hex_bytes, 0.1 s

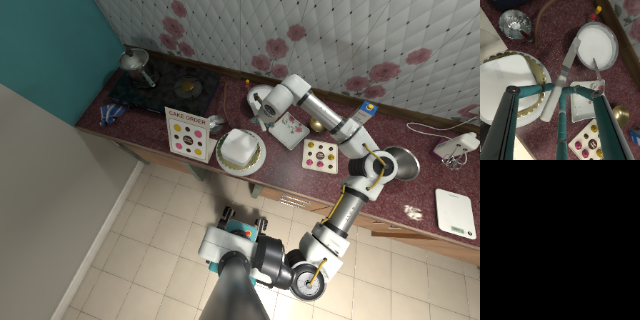R 107 736 488, -5 93 36, 98 -3 19, 11, tips 0 -19 199, 4 8 199, -2 8 198. Base. Camera 956, 0 93 36, 100 0 0

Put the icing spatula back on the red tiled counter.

70B81B7B487E8006C6943800800800800800800800800800800800800
